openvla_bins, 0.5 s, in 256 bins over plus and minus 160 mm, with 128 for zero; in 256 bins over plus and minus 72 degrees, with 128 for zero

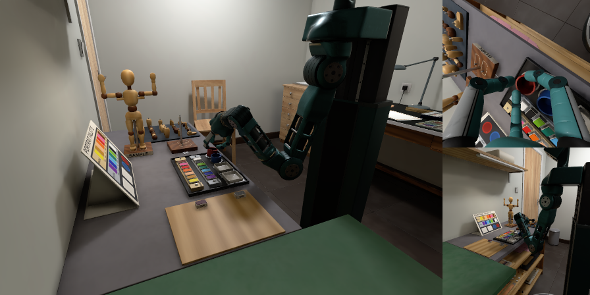R -36 -17 1000, -35 60 71, 23 80 -56, 28, tips 0 -12 147, 23 13 153, -24 14 153. Base. Camera 1215, -1 -93 -37

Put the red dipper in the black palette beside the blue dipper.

121 132 127 134 134 112 23 128 128 128 128 128 128 128 128 128 128 128 128
